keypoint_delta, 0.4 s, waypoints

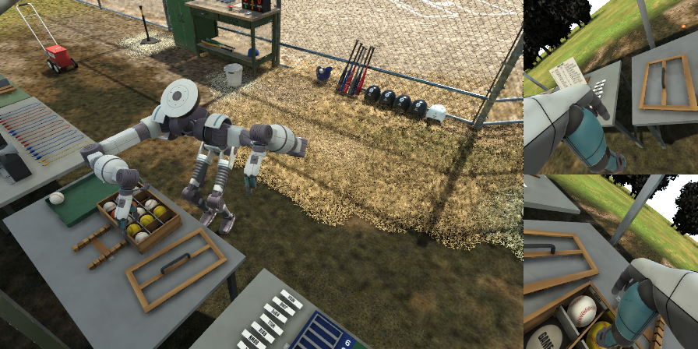R -678 1217 981, 0 100 -1, -29 -1 -96, 50, tips 21 9 153, 21 106 155, 9 55 93. L -60 1015 1058, 1 100 0, 23 0 97, 50, tips 21 -10 153, 21 -106 155, 9 -54 93. Base. Camera 1355, -1 67 74, 100 1 0

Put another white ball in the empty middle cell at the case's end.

R364499569505500503497500496t500500500i500500500m500500500 L498499500502501505500501496t500500500i500500500m500500500
